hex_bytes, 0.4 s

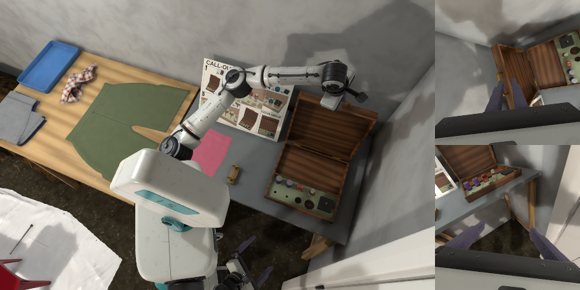R 73 1304 156, 58 56 59, 47 37 -81, 128. L 363 918 611, 35 91 24, -51 40 -76, 22. Base. Camera 2114, -7 89 45, 100 8 0

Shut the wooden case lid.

80080080080080080000071B6C885B8AA7C6650D48800800800
